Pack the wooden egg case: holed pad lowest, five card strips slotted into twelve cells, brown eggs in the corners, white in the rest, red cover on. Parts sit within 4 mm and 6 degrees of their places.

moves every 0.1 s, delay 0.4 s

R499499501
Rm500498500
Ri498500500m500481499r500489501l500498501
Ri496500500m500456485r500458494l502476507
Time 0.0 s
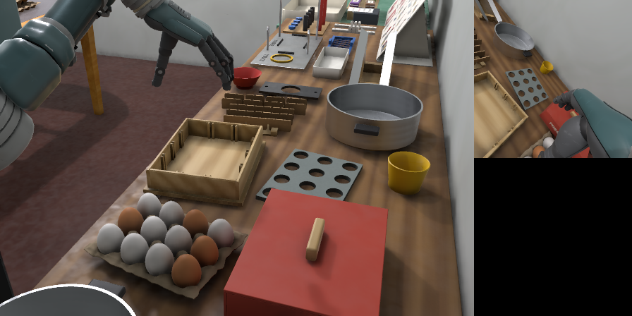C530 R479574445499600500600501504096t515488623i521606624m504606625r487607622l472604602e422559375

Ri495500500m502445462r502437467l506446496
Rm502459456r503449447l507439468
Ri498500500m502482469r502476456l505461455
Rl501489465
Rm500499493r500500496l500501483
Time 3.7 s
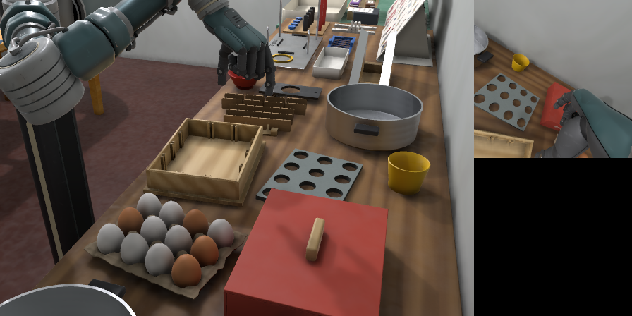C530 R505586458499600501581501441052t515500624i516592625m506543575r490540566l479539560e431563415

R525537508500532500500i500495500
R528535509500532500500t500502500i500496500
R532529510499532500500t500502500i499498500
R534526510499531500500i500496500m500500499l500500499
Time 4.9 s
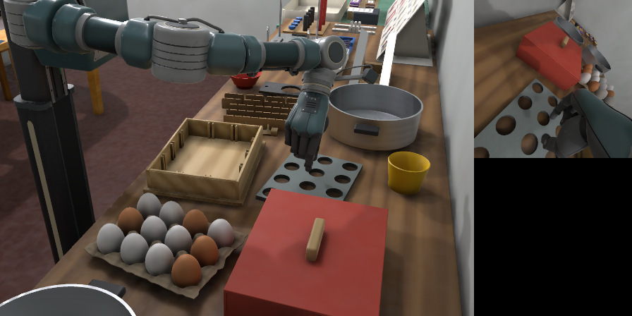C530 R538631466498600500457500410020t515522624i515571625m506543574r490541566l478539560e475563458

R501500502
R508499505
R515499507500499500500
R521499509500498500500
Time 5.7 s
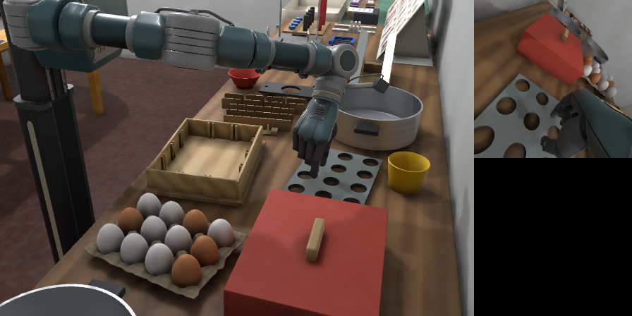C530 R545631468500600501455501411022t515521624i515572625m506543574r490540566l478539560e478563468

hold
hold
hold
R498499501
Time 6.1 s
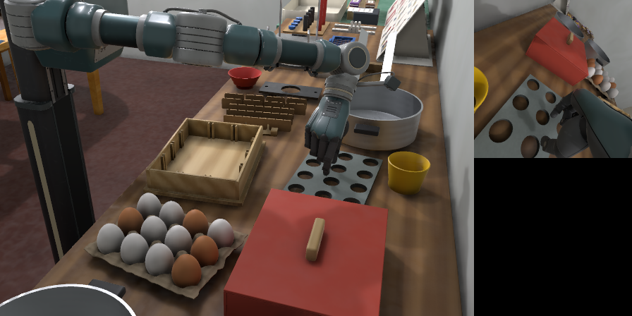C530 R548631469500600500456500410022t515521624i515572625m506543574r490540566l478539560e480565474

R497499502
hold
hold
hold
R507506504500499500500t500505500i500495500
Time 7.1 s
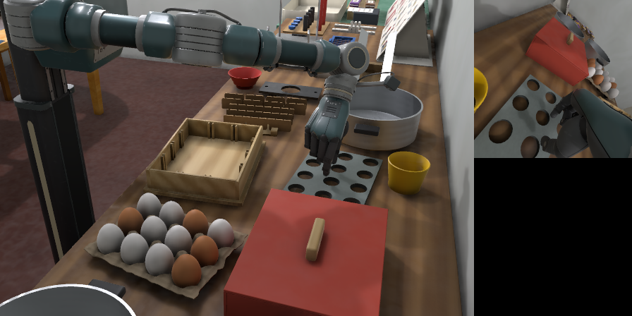C530 R550633470500600500457500410018t515523624i515570625m506543574r490540566l478539560e481569483

Rt500504500i499500500
R498500501t500502500i500496499
Rt501510497i502488496m500500498r500500498l501500498
Rt502517494i503480493m500500497r500500497
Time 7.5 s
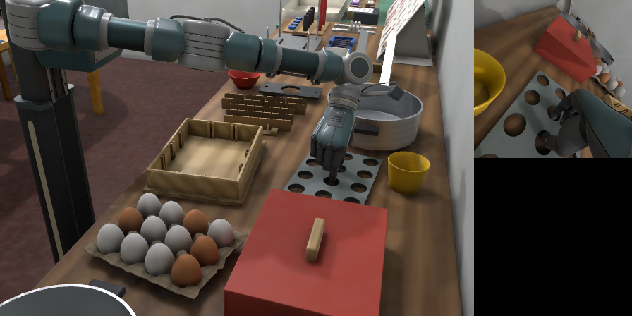C530 R552637471500600499457499410011t515528624i516564626m506543574r490540566l478539560e481572487

R497499501t502520493i503479492m500500497r500500497l501500497
R498496501m500500497r500500497l501500497
R498487501m500500497r500500497
R497476502m500500497r500500497l501500498e499488485
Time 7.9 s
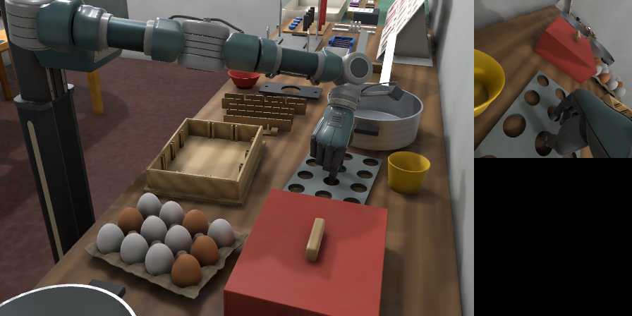C530 R552637471500600499458499409009t515529624i516563625m506543573r490540565l479539559e481572487

R492463501500498500500m500500497r500500497l500500498
R487456501501497500500
R478459502501497500500m500500497r500501497l500500498
R469468504500497500500e488471459
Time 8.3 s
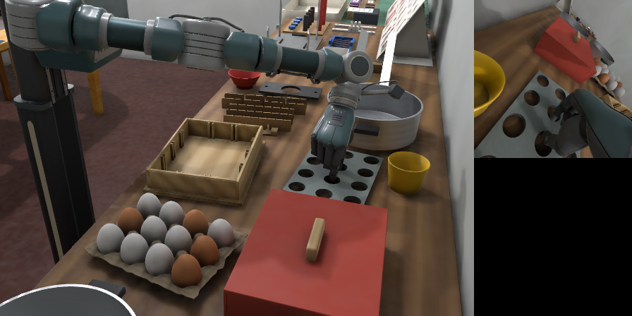C530 R552632471500600499458499409008t515530624i515562625m506544569r490540561l479539555e481569483

R460478505500497500500m500500497r500501498l500501498e485469461
R452488507500497501500e481466465
R447496507500497501500e480463472
R446499507501497501500m500501499r499501499l500501499e480460480
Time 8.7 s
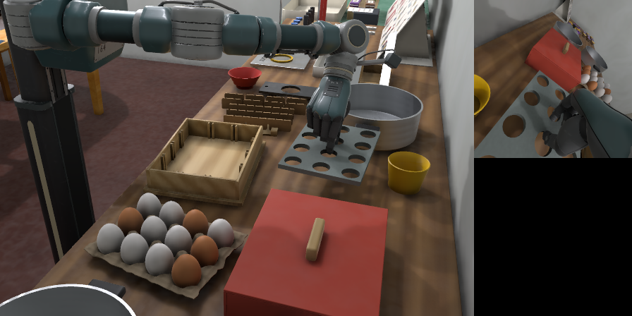C530 R545617472500600500461500408008t515530624i515562625m506544566r490540558l479539553e477555464

R445500507501497502500e480468482
R445500507500497502500e481481481
R446501506500497501500r500502499l500501500e482490480
R447501506500497501500e483493481
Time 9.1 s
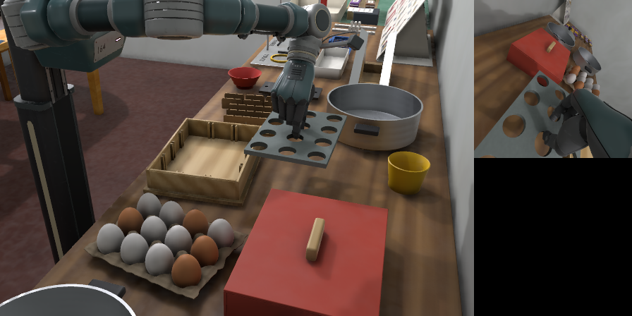C530 R522613474501600499467500406008t515530624i515562625m506544564r490541557l478540552e468539451

R447501507500497501500e485494484
R447504508500497501500e487496486
R454509507500497501500e492501490
R466515505500498502500e498506494
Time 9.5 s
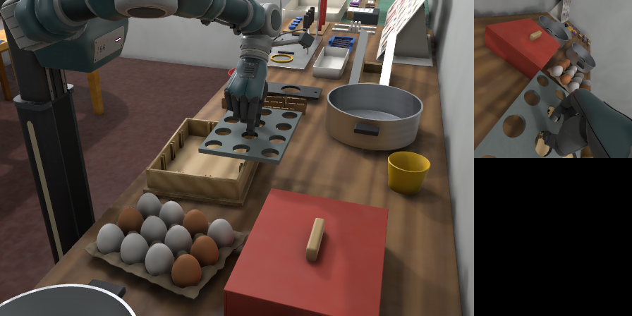C530 R501613476501600500471500404008t515530624i515562625m506545563r490542556l478541551e459532442

R480514503500499502500
hold
R498501501
hold
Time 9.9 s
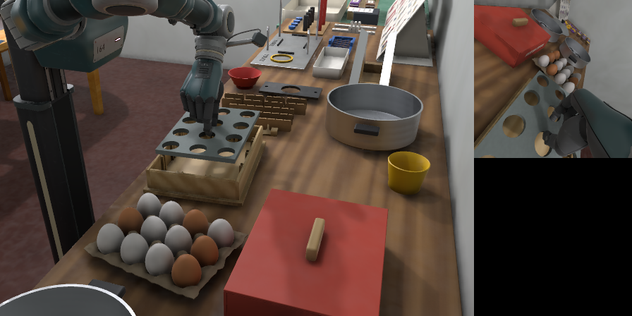C530 R479616479501600500476500403008t515530624i515562625m506545563r490543556l478542551e456532438

hold
hold
hold
R500500501
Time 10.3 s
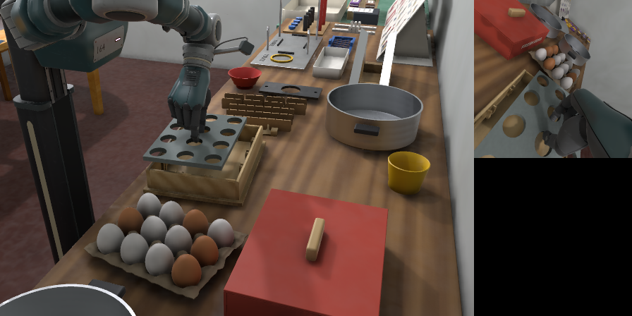C530 R478618479500600500477500403008t515530624i515562625m506545563r490543556l478542551e456533438

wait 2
R501501502
R509504506498499504500
R516508510497499508500
R513511509498499506500
R505512504
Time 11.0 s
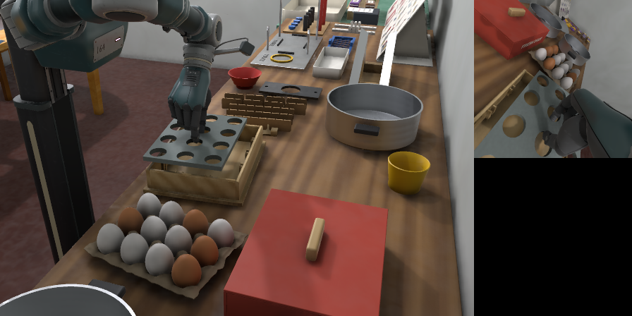C530 R478618479500600500477500403008t515530624i515562625m506545563r490543556l478542551e456533438

R502507502
R502503503
R501504503500500497500
R499508502501500495500
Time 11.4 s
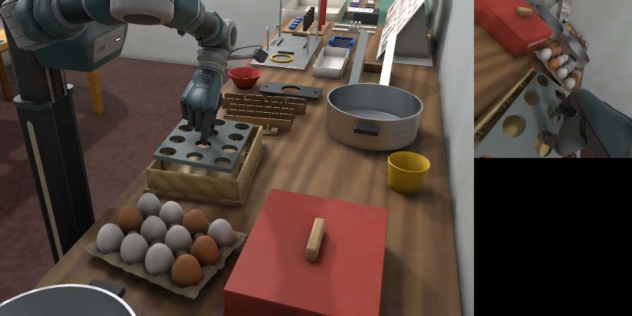C530 R483622482491600497478495403008t515530624i515562625m506545563r490543556l478542551e462537443

R497512500502500495500
R497514500502500495500
R498516500
R498517501500500499500
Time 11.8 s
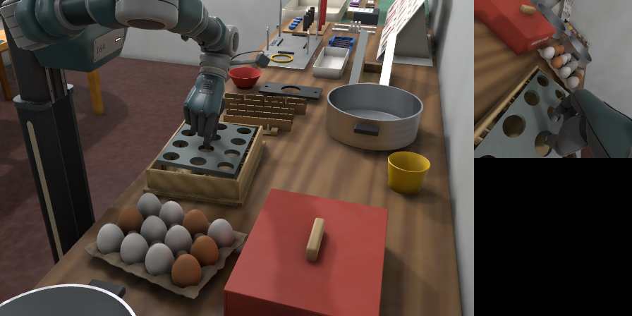C530 R484625482494600497478496403008t515530624i515562625m506545563r490543556l478542551e463538444

R499512502
R499507501
hold
hold
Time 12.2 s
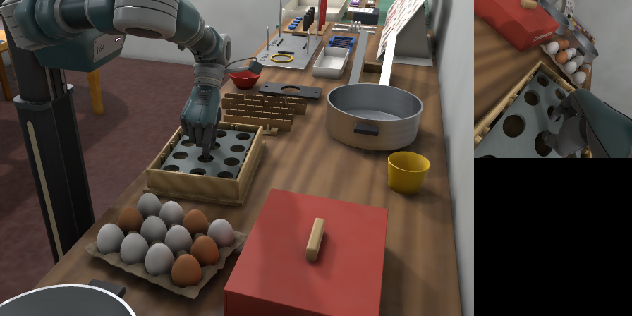C530 R483633482500600500478500402008t515530624i515562625m506545563r490543556l478542551e463543443

R500500501500501500500t500515495i502485495
Rt500505499i501495499
Rt500499500i500501500
hold
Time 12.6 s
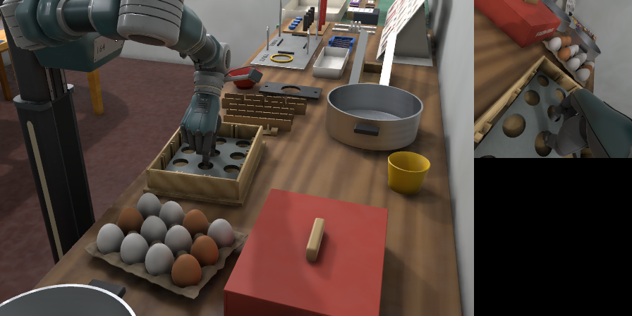C530 R483634482500600499478499402008t515530624i515562625m506545563r490543556l478542551e464544443

R499500501500499500500t501499500i500502500
Rt501498500i500503500
Rt500496500i500505500m500500502r500499501l500499501
R500498501t500495500i500507500m500499505r500499502l500500503
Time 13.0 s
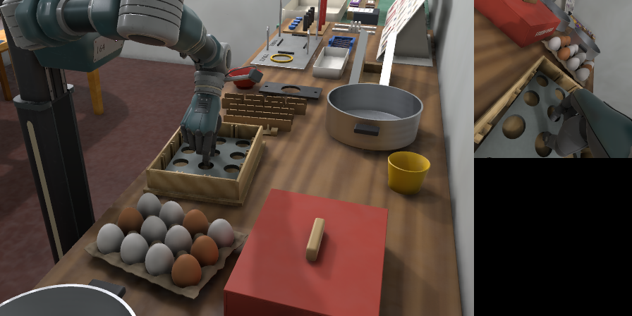C530 R483634482500600499477499403011t515528624i515563625m506545563r490543556l478542551e464544443

R500493501i500507500m500500506r500498506l500499504
R499485501t500498500i500503500m500500506r500499504l501497504
R499472501t500500501m500500506r500499507l501498505
R499463502t500501500i500499500r500499505e490475498
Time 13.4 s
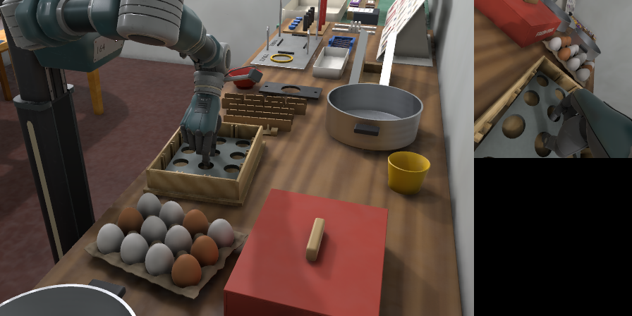C530 R483634482500600500478499402015t515525624i515567625m506545564r490542556l478541552e464544443

R499473502t500501500r500499503
Rm500500501r500500502l501500502
Rm500500501
hold
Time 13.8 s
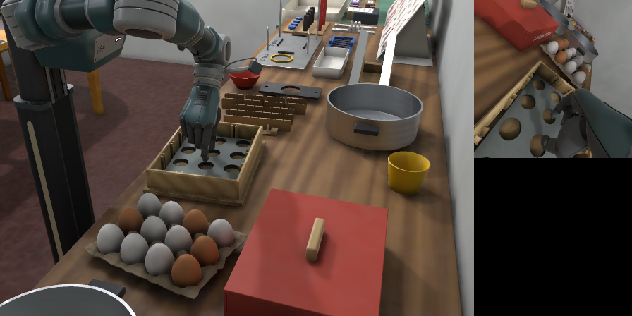C530 R483625482500600500478500402020t515522624i515571625m506544572r490541563l478539557e461536442

Ri500500501
Rt500496501i500505502m500500505
Rt500485502i501513502m499505523
Rt500474501i505525501m497528544
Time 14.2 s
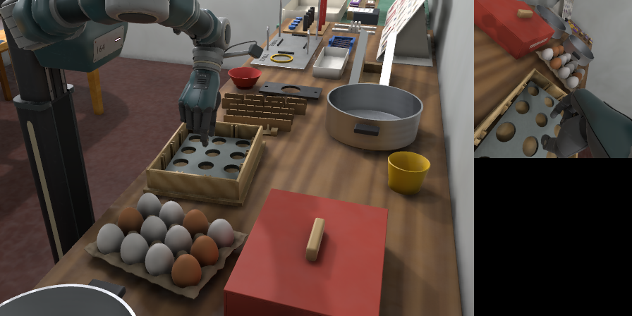C530 R483621482500600500478500402019t515523624i515571625m506544574r490540566l479539560e460535442

Rt500471498i506525498m498548544
Rt500478497i506520497m500550527
Ri504511497m503533507
Rm502520500
